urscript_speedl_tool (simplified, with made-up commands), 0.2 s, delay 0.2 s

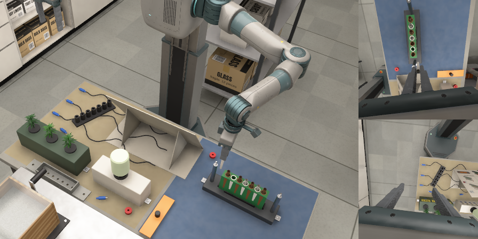R -474 975 1392, 0 100 0, 84 0 -54, 90. L 256 1150 868, -1 100 1, -41 1 -91, 12. Base. Camera 1414, 5 74 67, 100 -7 0

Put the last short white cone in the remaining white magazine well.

right: speedl(in_tool([0.001, 0.002, -0.001, 0.00, 0.00, 0.00]), a=5)
right: rq_move(76)
left: speedl(in_tool([0.037, -0.030, 0.056, 0.04, 0.01, 0.05]), a=5)
left: rq_move(236)
set_base([0.000, 0.000, 0.00])
